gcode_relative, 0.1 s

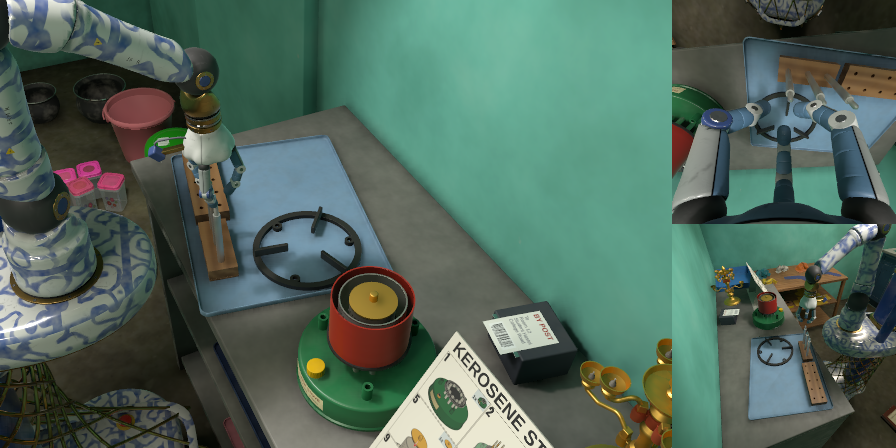R 359 40 224, 5 0 -100, 37 93 2, 29, tips 0 -26 147, 18 11 147, -18 10 147. Base. Camera 284 -960 1052, 22 70 -68, 96 -26 4

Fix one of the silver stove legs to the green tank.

G91 G1 X-1.4 Y1.2 Z-5.0 A0.0 B0.0 C0.0 S19.0
M100 (thumb) 0.0 -6.5 -1.0
M100 (index) -4.2 -2.6 -2.0
M100 (middle) 3.7 -2.6 -2.0
